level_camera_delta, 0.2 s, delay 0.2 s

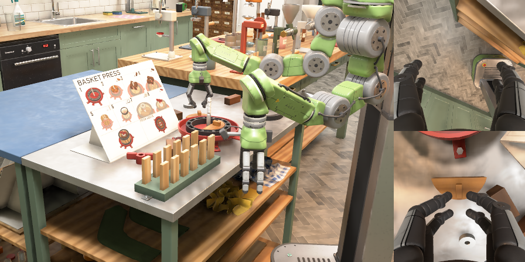R 23 560 1806, 1 100 -3, -99 0 -11, 24, tips 19 -20 147, 18 20 147, -18 20 147, -18 -20 147. L 161 539 1081, 0 100 0, 4 0 100, 126, tips 18 74 147, 18 -74 147, -18 -74 147, -18 74 147. Base. Camera 630, 1 36 93, 100 -2 0

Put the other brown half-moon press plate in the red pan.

R501530496500500500482t500510500i500491500m500492500r500508500 L500500500 B500500500
